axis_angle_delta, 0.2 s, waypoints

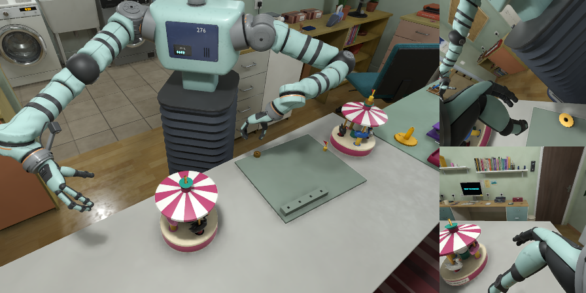R 645 -120 201, -35 62 -70, 88 47 -2, 81, tips 13 -10 103, 18 89 104, 3 90 105. L 265 262 140, 2 -1 -100, -5 100 -1, 36, tips 13 -15 104, 20 -63 106, 5 -64 105. Base. Camera 1002 263 711, -75 -12 -65, -18 98 2

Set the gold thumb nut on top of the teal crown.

right position: 0.0 0.0 0.0; rotation: -0.43 -0.66 -0.62 0.1; thumb: 0.0 0.0 0.0; index: 0.0 0.0 0.0; middle: 0.0 0.0 0.0
left position: -3.1 1.6 -3.8; rotation: 0.67 0.74 -0.06 0.4; gripper: 3.6; thumb: 0.0 0.0 0.0; index: 0.0 0.0 0.0; middle: 0.0 0.0 0.0
base: 0.0 0.0 0.0
